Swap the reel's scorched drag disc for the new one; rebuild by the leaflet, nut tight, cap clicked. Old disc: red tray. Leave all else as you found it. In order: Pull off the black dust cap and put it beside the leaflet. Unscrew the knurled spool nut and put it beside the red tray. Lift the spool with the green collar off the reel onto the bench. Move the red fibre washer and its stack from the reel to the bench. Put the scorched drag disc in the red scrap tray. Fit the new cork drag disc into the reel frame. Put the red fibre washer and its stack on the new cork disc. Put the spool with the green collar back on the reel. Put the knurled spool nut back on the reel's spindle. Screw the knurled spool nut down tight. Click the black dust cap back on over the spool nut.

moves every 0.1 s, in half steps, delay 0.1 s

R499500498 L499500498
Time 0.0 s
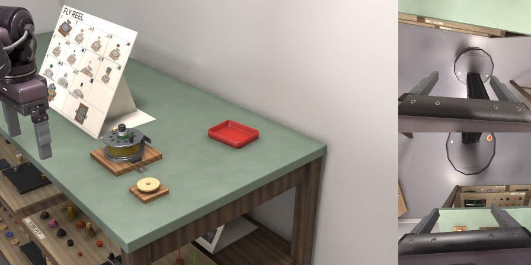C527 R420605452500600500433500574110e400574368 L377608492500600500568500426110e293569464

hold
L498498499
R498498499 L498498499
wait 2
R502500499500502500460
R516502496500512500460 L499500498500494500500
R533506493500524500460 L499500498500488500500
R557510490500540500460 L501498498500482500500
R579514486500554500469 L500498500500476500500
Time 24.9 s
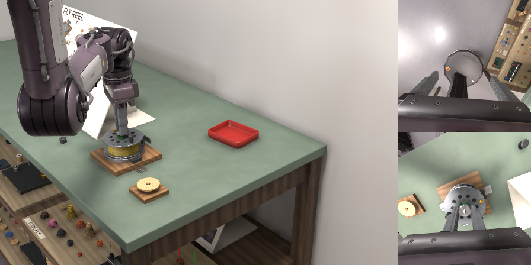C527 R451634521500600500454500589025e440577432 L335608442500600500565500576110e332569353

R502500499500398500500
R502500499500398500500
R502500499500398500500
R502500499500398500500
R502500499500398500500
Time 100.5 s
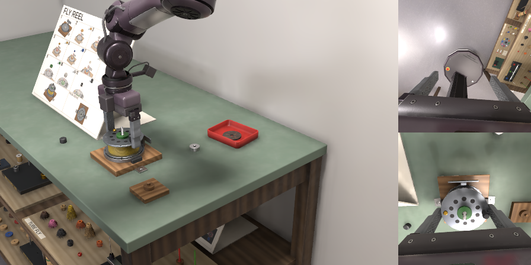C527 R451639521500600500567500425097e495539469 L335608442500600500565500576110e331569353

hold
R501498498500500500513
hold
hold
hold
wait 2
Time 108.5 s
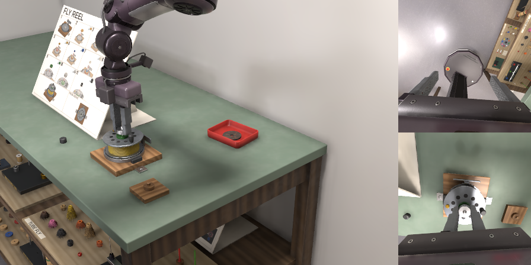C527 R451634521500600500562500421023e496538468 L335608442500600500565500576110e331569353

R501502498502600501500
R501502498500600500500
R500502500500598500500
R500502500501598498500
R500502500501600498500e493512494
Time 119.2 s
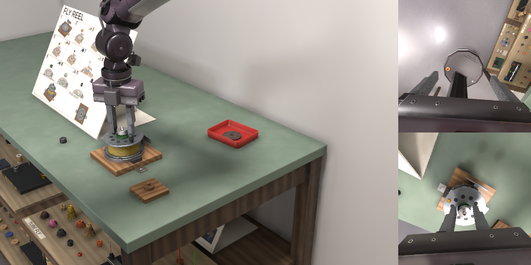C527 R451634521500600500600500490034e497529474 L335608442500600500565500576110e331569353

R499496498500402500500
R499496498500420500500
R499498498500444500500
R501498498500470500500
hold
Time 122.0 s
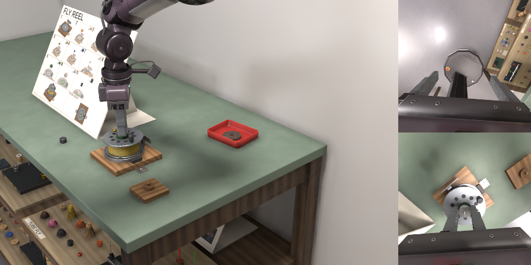C527 R451634521500600500498500400025e497534471 L335608442500600500565500576110e331569353

R500498500502602501500
R500498500501602498500
R500498500501600498500
R500498500502600501500
R500498500502602499500
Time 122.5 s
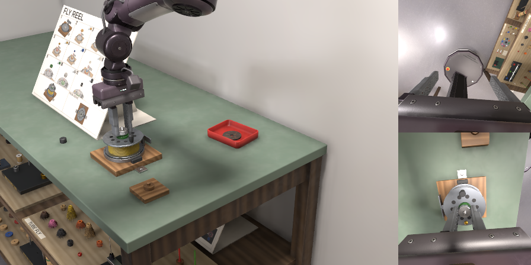C527 R451634521500600499416500446025e496538468 L335608442500600500565500576110e331569353

R502498501502602499500e490528484
R502498501502600501500
R502498501502596499500
R502498501501580498500
R502498501500558500510
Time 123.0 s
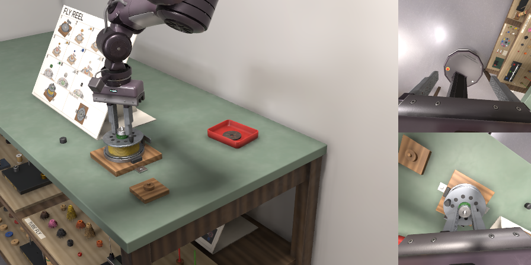C527 R451634521500600500411500545025e493545463 L335608442500600500565500576110e331569353

R502498501502530499500
hold
hold
R502498501500500500500
hold
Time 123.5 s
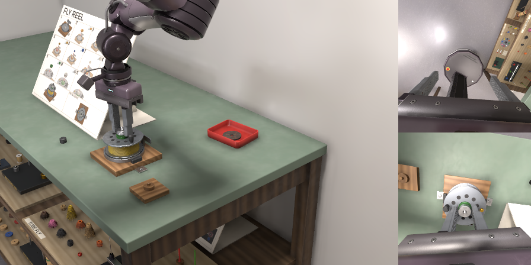C527 R451634521500600500421500562035e493546463 L335608442500600500565500576110e331569353

R499498498500492500500
R497498497500460500500
R499496498500426500500
R499498498500408500500
R499498496500400500500
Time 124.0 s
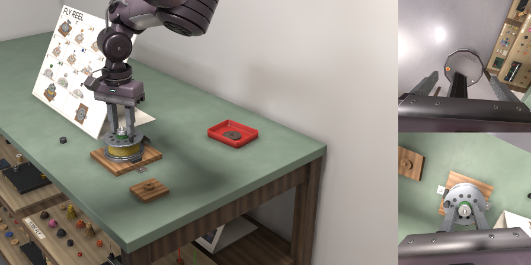C527 R451634521500600500407500536035e494544464 L335608442500600500565500576110e331569353

R499498498500398500500
R499498498500400500500
R499498498500400500500
R499496498500398500500
R501498498500400500500
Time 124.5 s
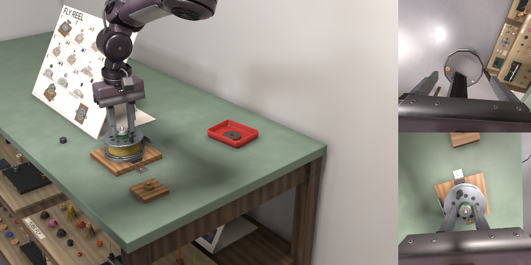C527 R451634521500600500418500443035e496539468 L335608442500600500565500576110e331569353

R499498498500400500500
R499498498500400500500
R499498498500400500500
R501498498500400500500
R501498498500398500500
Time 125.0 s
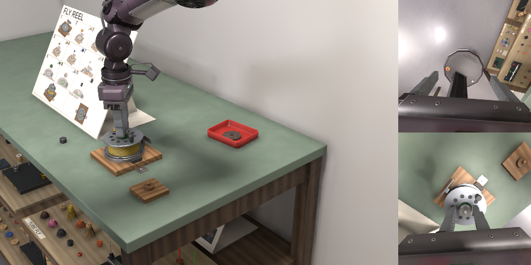C527 R451634521500600500500500400035e497534471 L335608442500600500565500576110e331569353

R499498498500398500500
R499498498500400500500
R499498498500400500500
R499498498500400500500
R499498496500398500500
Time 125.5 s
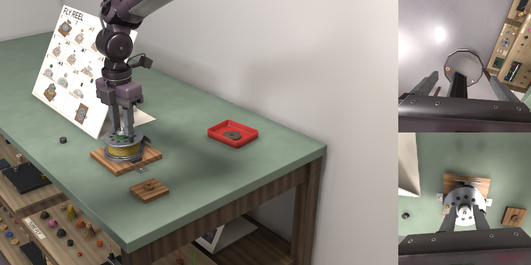C527 R451634521500600500583500444035e497531473 L335608442500600500565500576110e331569353

R499496498500398500500
R499496498500400500500
R499498498500404500500
R499498498500420500500
R501498498500444500500
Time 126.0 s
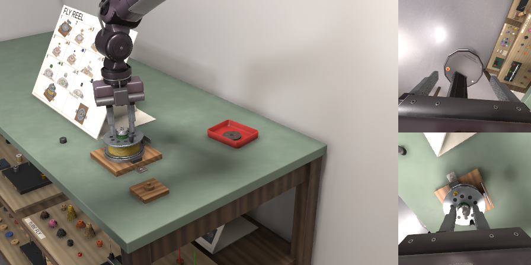C527 R451634521500600500593500537035e497528475 L335608442500600500565500576110e331569353

R501498498500470500500
hold
hold
R499498498500502500475
hold
R499498498500500500500
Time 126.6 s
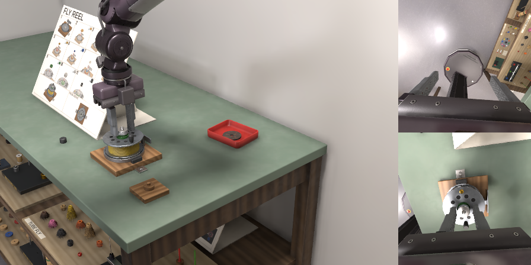C527 R451634521500600500580500560035e497528475 L335608442500600500565500576110e331569353

hold
hold
hold
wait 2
R502498499500540500500
R502498499501578498500
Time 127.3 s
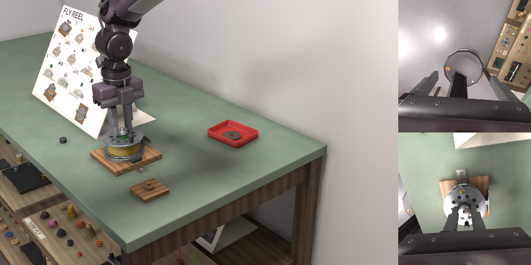C527 R451634521500600499582501557025e497528476 L335608442500600500565500576110e331569353

R502498499502594499500
R502498499502600499500
R502498499501602498500
R501498498501604498500
R501498498501602498500
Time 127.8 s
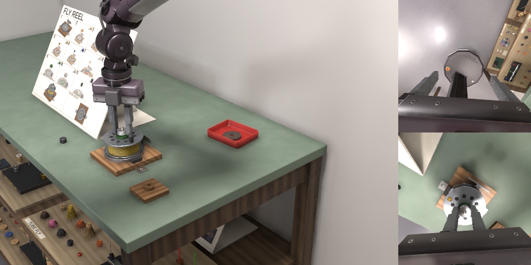C527 R451634521500600500591500459025e497530474 L335608442500600500565500576110e331569353

R501498498501602498500
R501498498501602498500
R501498498501600498500
R500498500500600500500
R500498500500602500500
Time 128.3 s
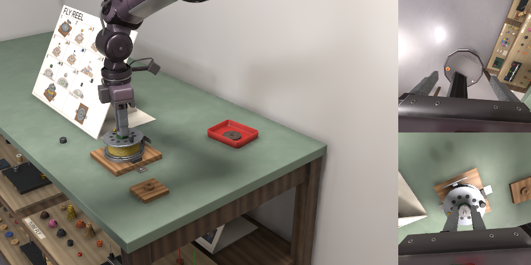C527 R451634521500600500527500404025e497533472 L335608442500600500565500576110e331569353

R500498500501602498500
R500498500501600498500
R500498500502600501500
R500498500502602501500
R500498500501602498500
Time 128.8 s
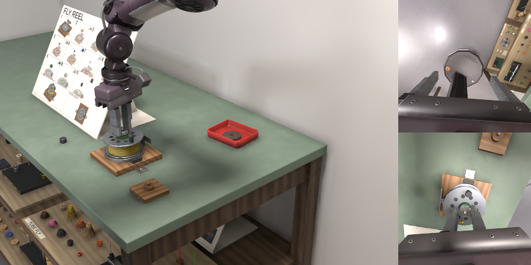C527 R451634521500600500428499431025e496537469 L335608442500600500565500576110e331569353

R500498500501600498500
R500498500502600499500
R502498501502602499500
R502498501502602499500
R502498501502598499500
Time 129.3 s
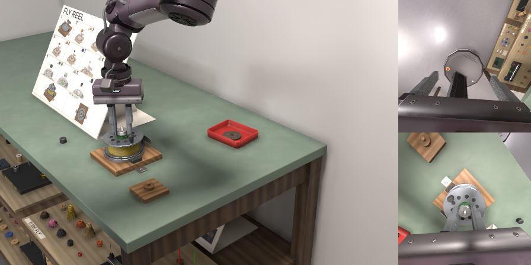C527 R451634521500600499401500511025e495541466 L335608442500600500565500576110e331569353

R502498501502578499500e489524486
R502498501501556498510
R502496501500530500500
hold
R502496501502502499500
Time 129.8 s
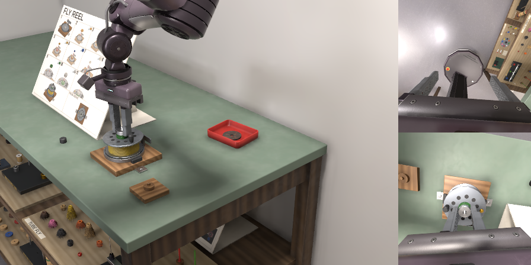C527 R451634521499600499421500561032e493546463 L335608442500600500565500576110e331569353

R499498498501494498500
R497498497500460500500
R497498497500424500500
R499498498500408500500
R501498498500402500500
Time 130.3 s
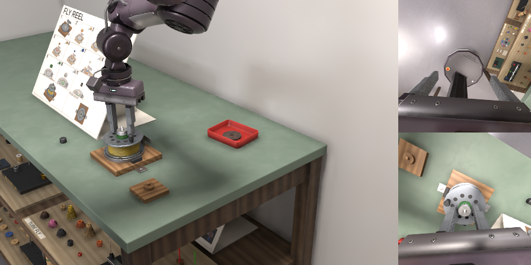C527 R451634521500600500402500518035e494543465 L335608442500600500565500576110e331569353

R499498498500400500500
R499498496500398500500
R499498498500398500500
R499498498500400500500
R501498498500400500500
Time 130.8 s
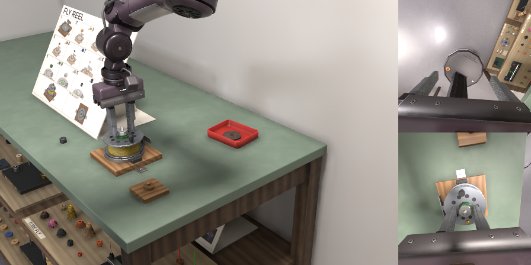C527 R451634521500600500430500428035e496537469 L335608442500600500565500576110e331569353

R499498498500400500500
R499498498500400500500
R499498498500400500500
R501496498500400500500
R501498498500398500500
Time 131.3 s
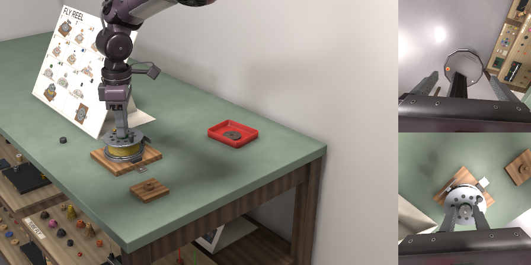C527 R451634521500600500510500401035e497534471 L335608442500600500565500576110e331569353

R499498498500398500500
R499498498500400500500
R499498498500400500500
R499498498500398500500
R499498498500398500500
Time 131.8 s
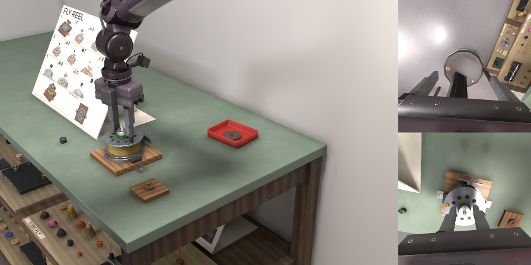C527 R451634521500600500592500462035e497530474 L335608442500600500565500576110e331569353

R499498498500400500500
R499498498500400500500
R499498498500402500500
R499496498500422500500
R499498496500444500500
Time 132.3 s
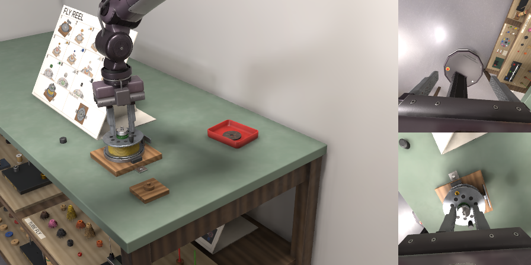C527 R451634521500600500590500544035e497528475 L335608442500600500565500576110e331569353

R501498498500470500500
hold
R501498498500500500500
R499498498500500500474
hold
hold
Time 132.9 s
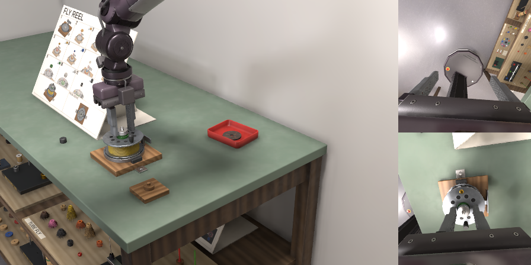C527 R451634521500600500580500560035e497528476 L335608442500600500565500576110e331569353

hold
hold
R502498499
hold
hold
R502498499501540498500
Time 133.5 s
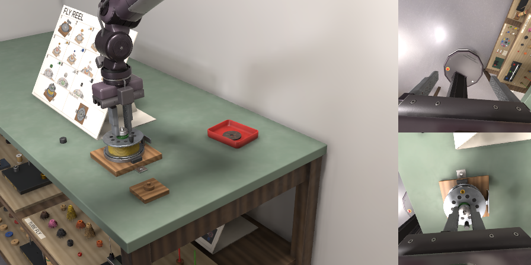C527 R451634521500600500580501560023e497528476 L335608442500600500565500576110e331569353

R502498499501580498500
R502498499502594499500
R502498499502600499500
R501498498500602500500
R501498498501602498500
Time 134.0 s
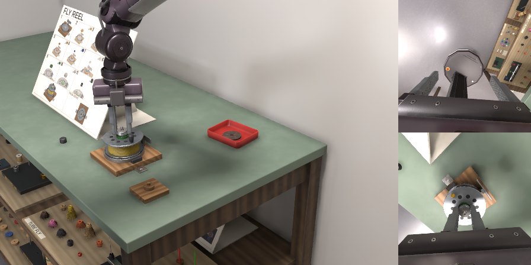C527 R451634521500600500600500497023e497529474 L335608442500600500565500576110e331569353

R501498498501602498500
R501498498502602501500
R501498498501602498500
R501498498501602498500
R501498498502600499500
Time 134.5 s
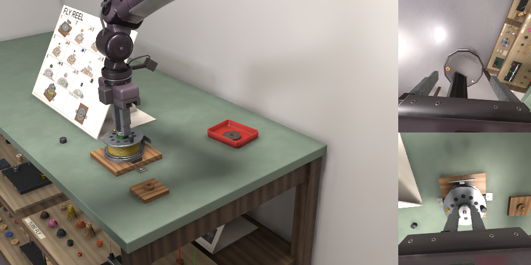C527 R451634521500600500553500415023e497532473 L335608442500600500565500576110e331569353

R500498500500600500500
R500498500500600500500
R500498500502602499500
R500498500501602498500
R500498500500600500500
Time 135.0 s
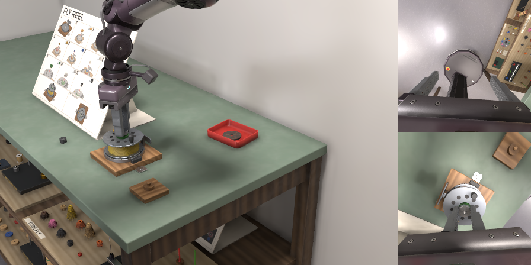C527 R451634521500600500460500408023e497535470 L335608442500600500565500576110e331569353

R500498500502600501500
R500498500502602499500
R500498500502602499500
R502498501502600501500
R502498501502600499500
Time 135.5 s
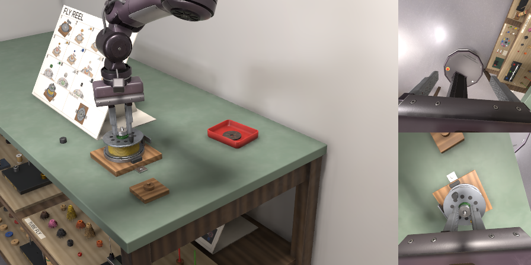C527 R451634520500600500402500482023e496540467 L335608442500600500565500576110e331569353

R502498501501598498500
R502498501500580500500
R502498501502558499511
R502498501502530499500
hold
